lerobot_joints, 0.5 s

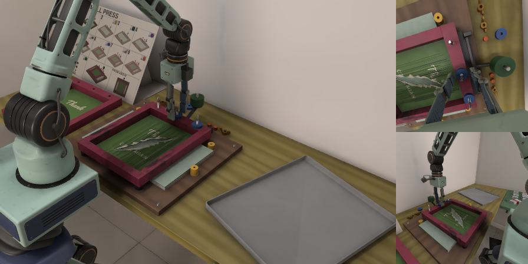R joints -6 31 -7 102 5 46 -92, 524 4 894, 1 0 -100, 100 -2 1, 47. Torso joints 324. Base. Camera -386 -770 1621, 66 50 -56, 62 -79 3
{"j1.pos": -5.9, "j2.pos": 31.1, "j3.pos": -7.0, "j4.pos": 102.5, "j5.pos": 5.0, "j6.pos": 46.4, "j7.pos": -92.2, "grip.pos": 34, "t1.pos": 324.2, "forward.pos": 0.0, "left.pos": 0.0, "turn_left.pos": 0.0}

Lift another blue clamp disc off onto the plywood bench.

{"j1.pos": -5.8, "j2.pos": 31.4, "j3.pos": -6.8, "j4.pos": 102.4, "j5.pos": 4.9, "j6.pos": 46.3, "j7.pos": -92.6, "grip.pos": 17, "t1.pos": 324.2, "forward.pos": -0.2, "left.pos": 0.2, "turn_left.pos": 0.0}
